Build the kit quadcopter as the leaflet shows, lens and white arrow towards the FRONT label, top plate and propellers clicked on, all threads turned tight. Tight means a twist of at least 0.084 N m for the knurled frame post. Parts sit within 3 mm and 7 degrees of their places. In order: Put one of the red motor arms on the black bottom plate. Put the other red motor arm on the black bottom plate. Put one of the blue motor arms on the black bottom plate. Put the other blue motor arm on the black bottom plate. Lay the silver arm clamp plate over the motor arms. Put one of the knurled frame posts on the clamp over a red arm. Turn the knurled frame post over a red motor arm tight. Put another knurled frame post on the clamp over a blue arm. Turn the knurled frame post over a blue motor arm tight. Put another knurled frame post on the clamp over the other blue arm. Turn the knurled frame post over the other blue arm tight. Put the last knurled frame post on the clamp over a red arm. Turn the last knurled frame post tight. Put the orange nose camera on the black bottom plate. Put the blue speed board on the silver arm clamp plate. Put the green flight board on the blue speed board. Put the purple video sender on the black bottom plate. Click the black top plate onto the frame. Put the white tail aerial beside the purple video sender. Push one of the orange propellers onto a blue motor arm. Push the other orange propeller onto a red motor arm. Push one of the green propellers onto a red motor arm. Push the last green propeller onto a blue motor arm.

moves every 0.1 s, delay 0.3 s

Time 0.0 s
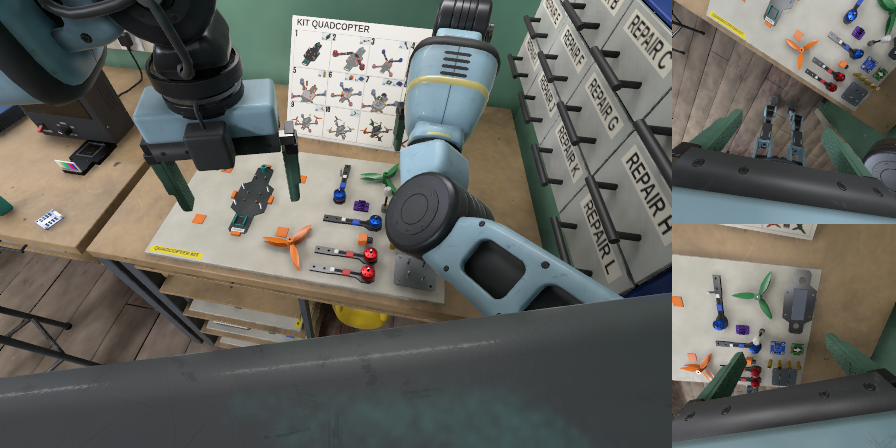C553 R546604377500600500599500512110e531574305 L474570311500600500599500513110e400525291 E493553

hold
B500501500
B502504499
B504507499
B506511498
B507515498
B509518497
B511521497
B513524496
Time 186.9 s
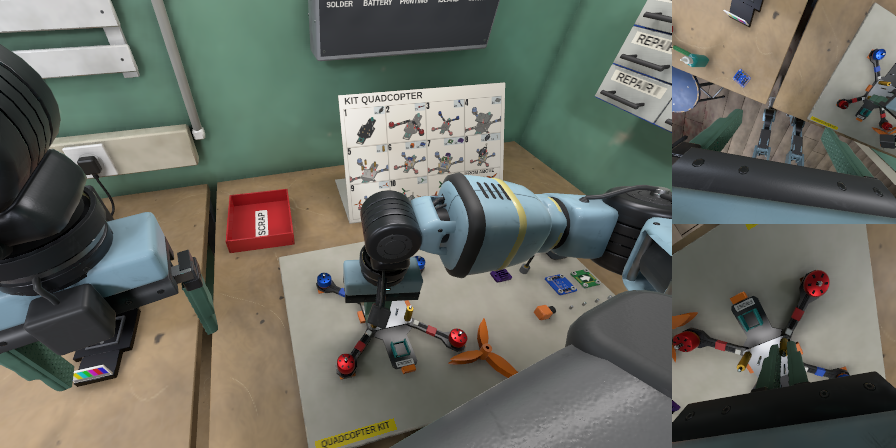C543 R518625323500600500401500516010e595569319 L457571284500600500590500543110e391546255 E475543

R500500500500558500500
R500500500500558500500e500505498
R500500500500558500500
R500500500500558500500
R500500500500557500500
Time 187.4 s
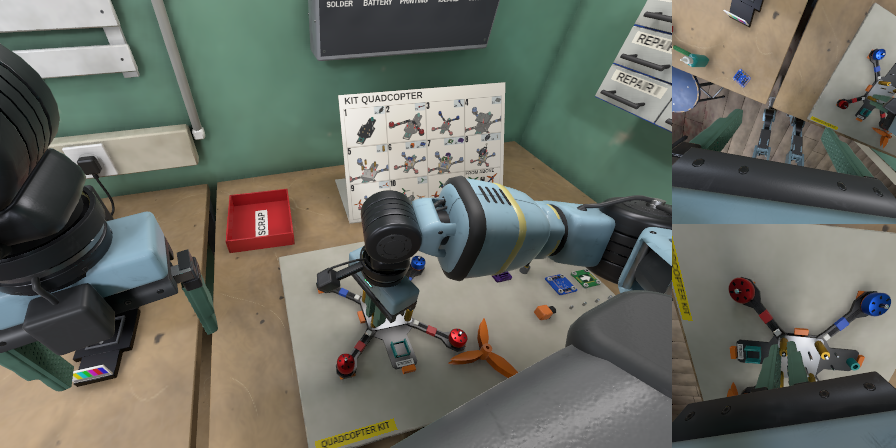C543 R518625323500600500467500594010e595573318 L457571284500600500590500543110e391546255 E475543

R500500500500557500500
R500500500500558500500e500506498
R500500500500558500500
R500500500500557500500
R500500500500557500500
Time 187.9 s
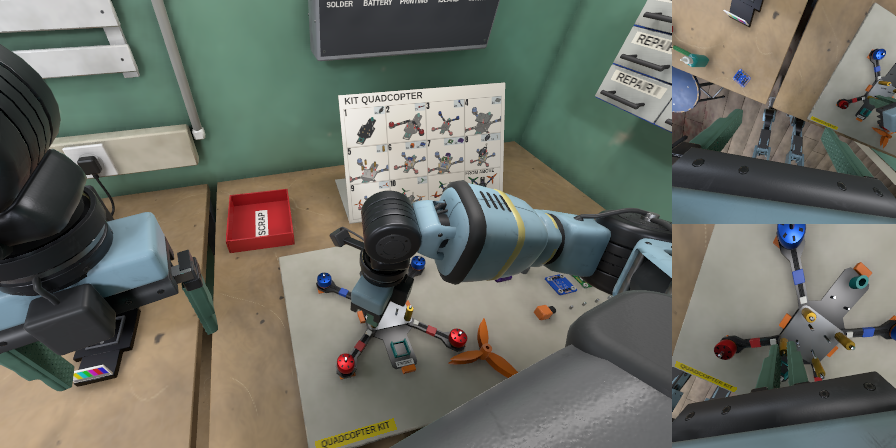C543 R518625323500600500567500574010e595577316 L457571284500600500590500543110e391546255 E475543

R500500500500558500500
R500500500500558500500e500507497
R501500500500558500500
R501500500500558500500
R501500500500557500500
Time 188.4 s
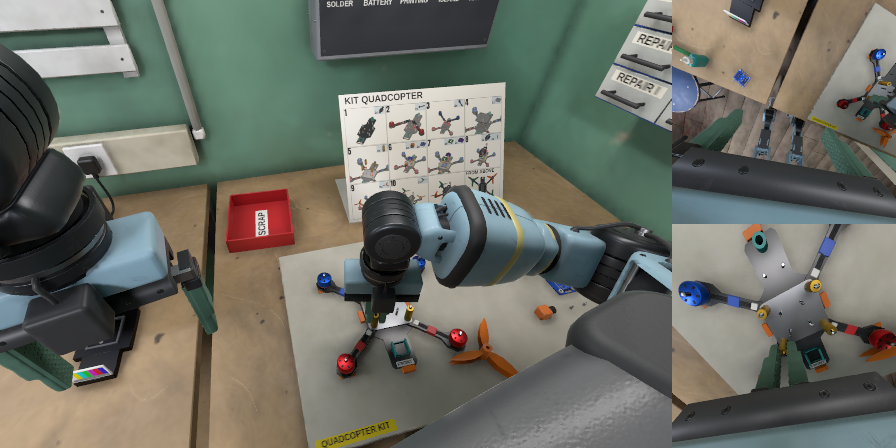C543 R518625323500600500597500477010e594581315 L457571284500600500590500543110e391546255 E475543

R501500500500553500510
R500500501500534500508
R500501500500513500500
hold
R500500500500496500500
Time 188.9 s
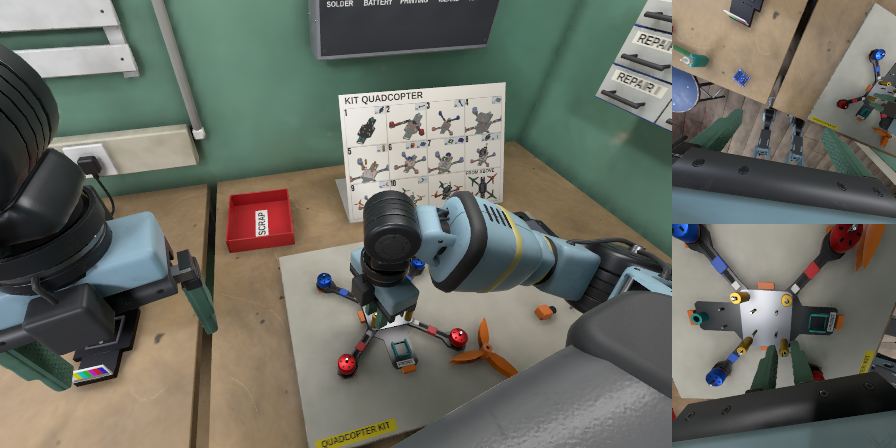C543 R518625323500600500540500408020e593587312 L457571284500600500590500543110e391546255 E475543

R500500500500476500500e502492504
R500500500500454500500
R500500500500443500500
R499500500500442500500
R500500500500442500500
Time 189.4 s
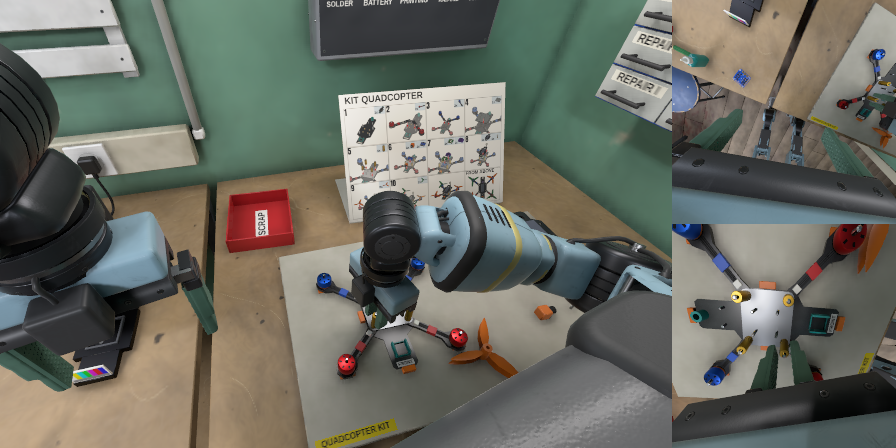C543 R518625323501600500567500426018e593584313 L457571283500600500590500543110e391546255 E475543

R500499500500442500500
R500499500500442500500e503488505
R500500500500442500500
R500500500500442500500
R500500500500442500500
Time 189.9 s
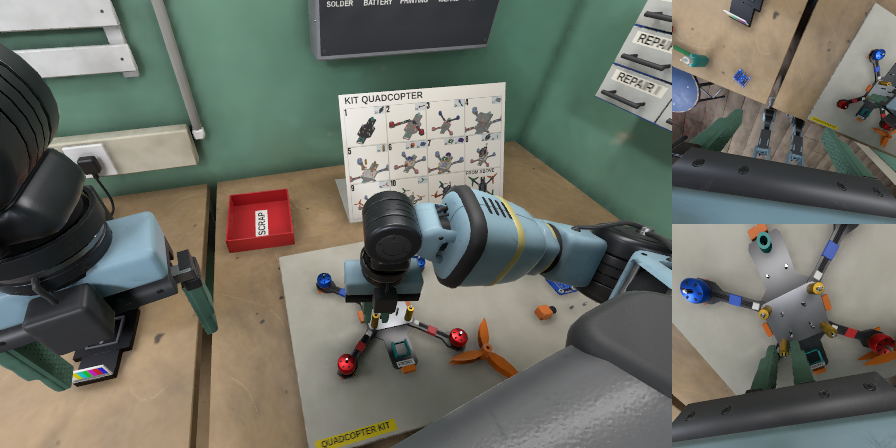C543 R518625323500600500597500524018e594579315 L457571283500600500590500543110e391546255 E475543

R500500500500442500500
R500500500500442500500
R500500500500441500500e500489504
R500500500500441500500
R500500500500442499500
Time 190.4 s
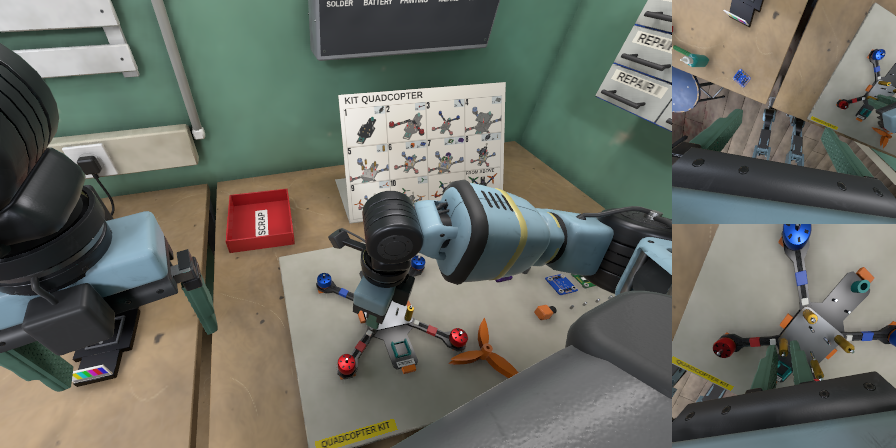C543 R518625323500600500524500597018e595575317 L457571283500600500590500543110e391546255 E475543

R500500500500442500500
R500499500500442500500
R501500500501442500500
R500500500501442500500e500491503
R500500500500442500500
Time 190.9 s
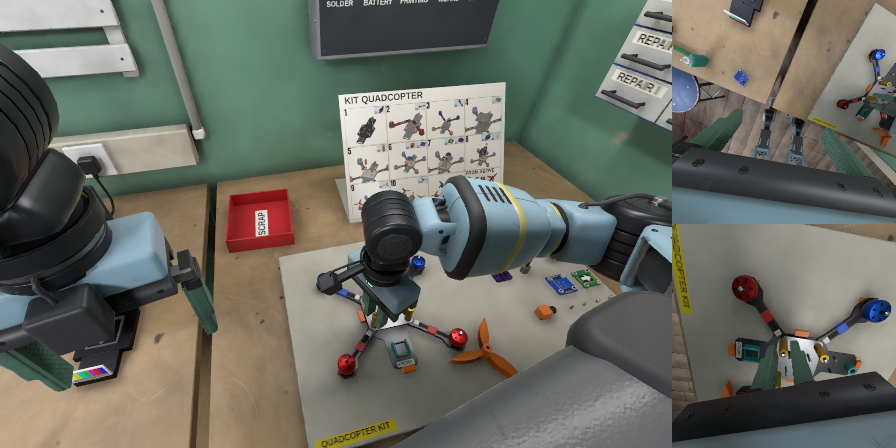C543 R518625323500600500426500567018e595571319 L457571283500600500590500543110e391546255 E475543

R500500500500442500500
R500500500500442500500
R500500500500442500500
R500499500500442500500
R500500500500442500500e499492502
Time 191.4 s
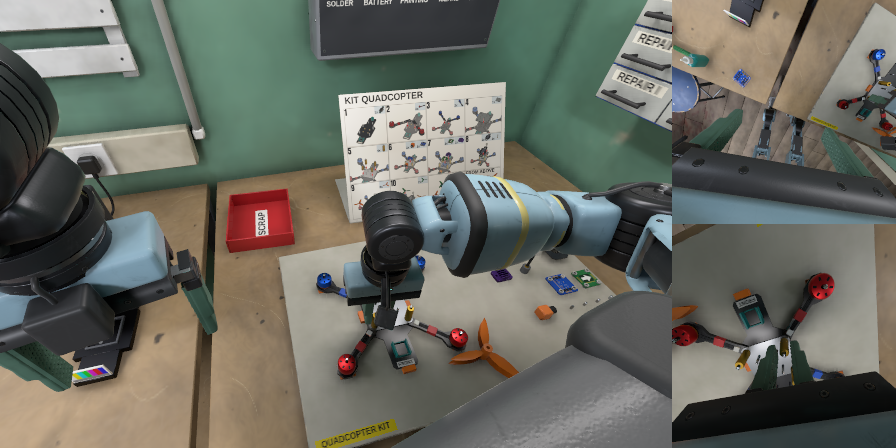C543 R518625323500600500406500466018e595567320 L457571283500600500590500543110e391546255 E475543

R499500500500446500481
R500500500500466500500
R500500500500487500500
hold
hold
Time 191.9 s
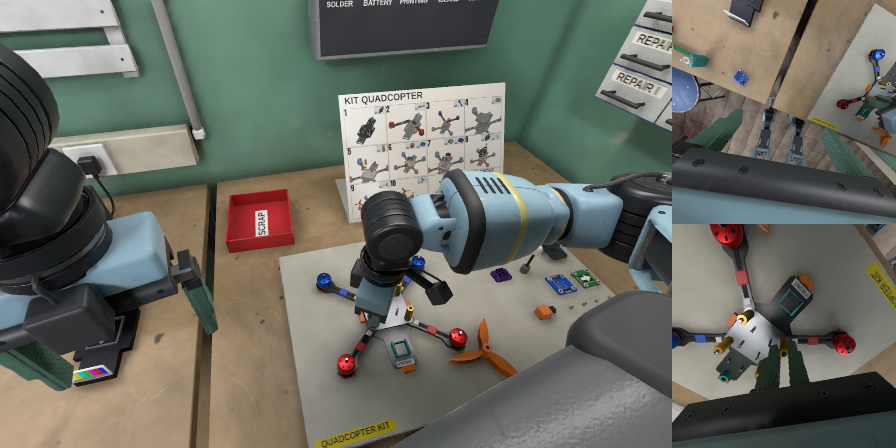C543 R518625323500600500472500404011e595564321 L457571284500600500590500543110e391546255 E475543

hold
R500500500500524500500
R500500500500548500500
R500500500500558500500
R500500500500558500500e500504499
R500500500500558500500
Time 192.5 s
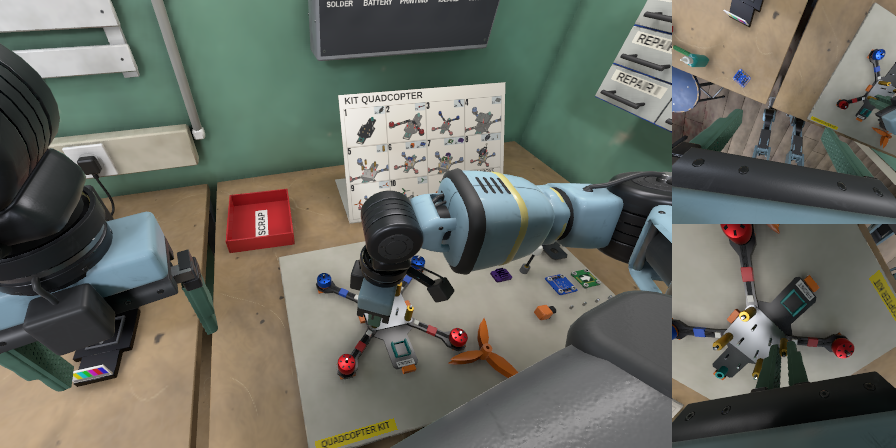C543 R518625323500600500452500413010e595566320 L457571284500600500590500543110e391546255 E475543

R500500500500558500500
R500500500500558500500
R500500500500558500500
R500500500500558500500e501504498
R500500500500558500500
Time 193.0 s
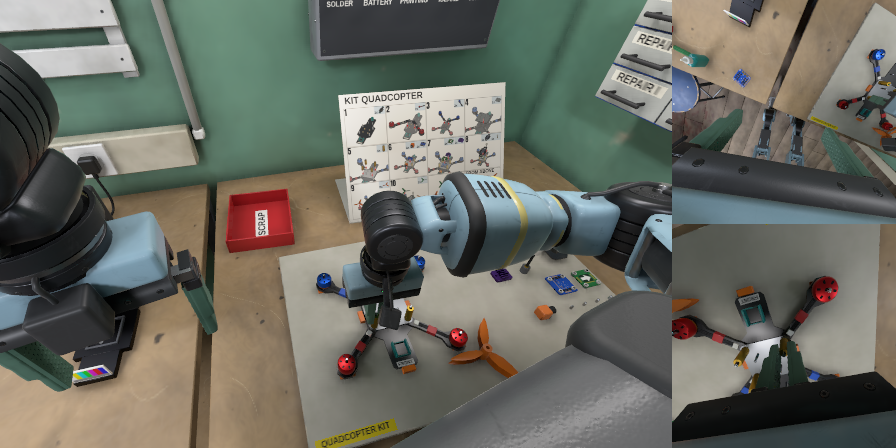C543 R518625323500600500400500501010e595569319 L457571284500600500590500543110e391546255 E475543

R500500500500559500500
R500500500500559501500
R500500500500558501500
R500500500500558500500e500505499
R500500500500558500500
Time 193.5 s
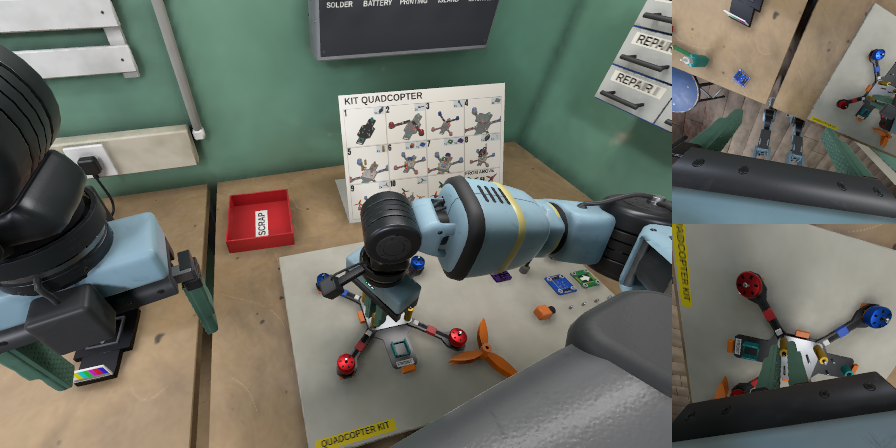C543 R518625323500600500455500589010e595573318 L456571284500600500590500543110e391546255 E475543

R500500500500558500500
R500500500500558500500
R500500500500558500500
R500500500500558500500
R501500500500558500500e500506497
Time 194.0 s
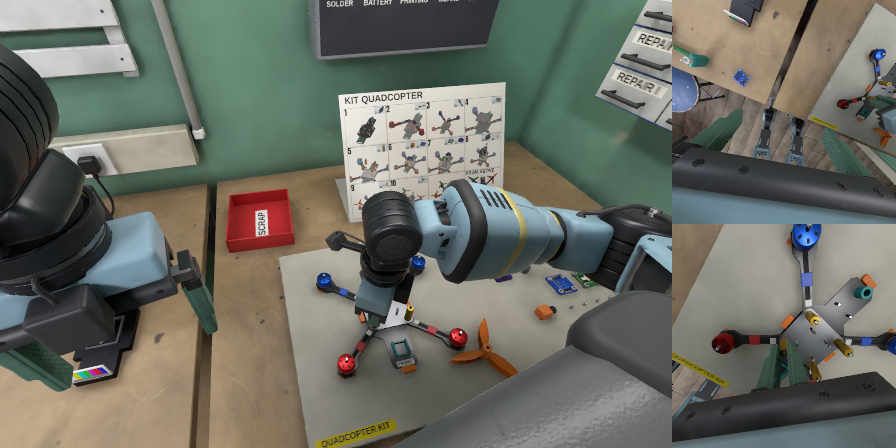C543 R518625323500600500557500582010e595576316 L457571283500600500590500543110e391546255 E475543

R501500500500558500500
R501500500500558500500
R501500500500559500500
R501500500500559500500
R501500500500558500500e499508496
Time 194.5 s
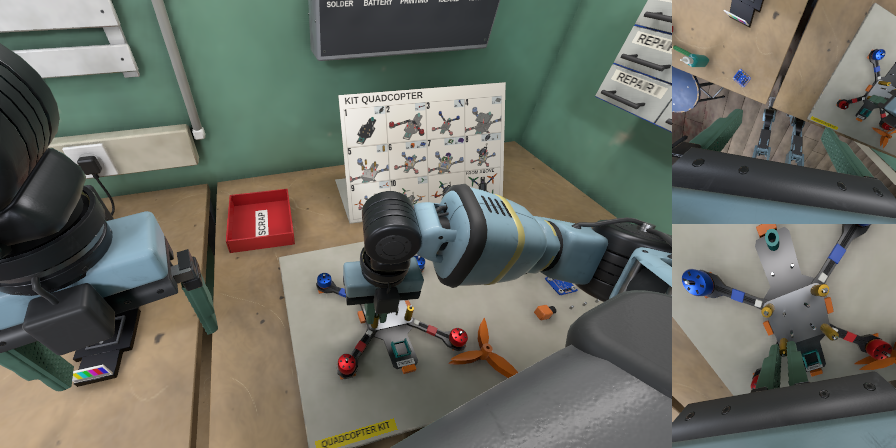C543 R518625323501600500599500489010e594581315 L457571284500600500590500543110e391546255 E475543

R500500501500554500510
R500500501500534500508
R500501500500508500500
R500500499501478500500
R500500499500454500500
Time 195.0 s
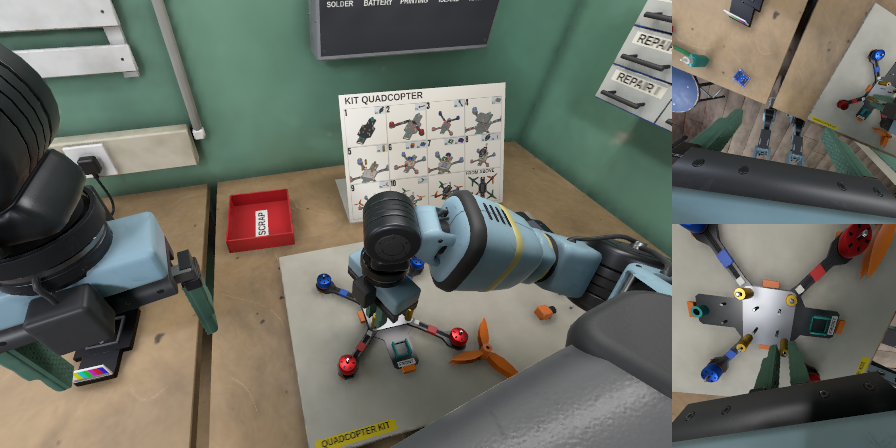C543 R518625323500600500542500409020e593586312 L457571284500600500590500543110e391546255 E475543

R500500500500444500500
R500500501500442500500
R500500500500442500500e503487506
R500499500500442500500
R500499500500442500500
